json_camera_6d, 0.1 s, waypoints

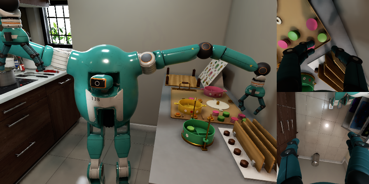R -463 -100 673, -3 93 36, 100 0 9, 126, tips 0 -75 146, 12 74 147, -12 74 147. L 625 102 955, -4 93 36, 67 29 -68, 45, tips 0 32 146, 12 -30 146, -12 -30 146. Base. Camera 519, 3 -93 -36
{"right": {"position": [-0.463, -0.100, 0.673], "rotation": [-0.082, -0.364, 0.928, 0.996, -0.002, 0.087], "gripper": 0.126, "thumb": [0.000, -0.075, 0.146], "index": [0.012, 0.074, 0.147], "middle": [-0.012, 0.074, 0.147]}, "left": {"position": [0.625, 0.102, 0.955], "rotation": [0.740, -0.217, 0.637, 0.672, 0.290, -0.681], "gripper": 0.045, "thumb": [0.000, 0.032, 0.146], "index": [0.012, -0.030, 0.146], "middle": [-0.012, -0.030, 0.146]}, "base": [0.000, 0.000, 0.000]}

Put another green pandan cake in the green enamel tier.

{"right": {"position": [-0.463, -0.100, 0.673], "rotation": [-0.082, -0.360, 0.929, 0.996, -0.007, 0.085], "gripper": 0.126, "thumb": [0.000, -0.075, 0.146], "index": [0.012, 0.074, 0.147], "middle": [-0.012, 0.074, 0.147]}, "left": {"position": [0.633, 0.120, 0.969], "rotation": [0.733, -0.223, 0.643, 0.680, 0.290, -0.674], "gripper": 0.044, "thumb": [0.000, 0.031, 0.146], "index": [0.012, -0.030, 0.146], "middle": [-0.012, -0.030, 0.146]}, "base": [0.000, 0.000, 0.000]}
